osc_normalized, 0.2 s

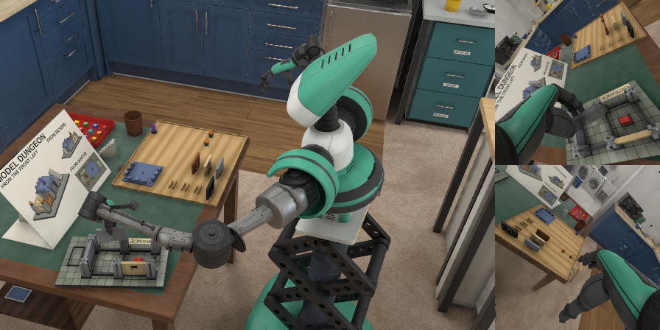R 335 -341 316, 1 0 -100, 98 20 1, 96, tips 15 -12 123, 21 106 124, 4 106 125, -13 107 122, -28 104 102. L 560 425 173, 1 -1 -100, -57 82 -1, 5, tips 15 -37 124, 25 -56 125, 6 -57 125, -10 -43 56, -22 -42 51. Base. Camera -204 1206 1255, 30 -72 -62, -91 -42 4

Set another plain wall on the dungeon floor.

[0.000, 0.000, 0.000, 0.000, 0.000, 0.000, -1.00, 0.000, 0.000, 0.000, 0.000, 0.000, 0.000, 0.000, 0.000, 0.000, 0.000, 0.000, 0.000, 0.000, 0.000, 0.000, 0.026, 0.223, -0.047, -0.005, 0.002, -0.162, 1.00, 0.000, 0.000, 0.000, 0.000, 0.000, 0.000, 0.000, 0.000, 0.000, 0.000, 0.000, 0.000, 0.000, 0.000, 0.000, 0.000, 0.000, 0.000]
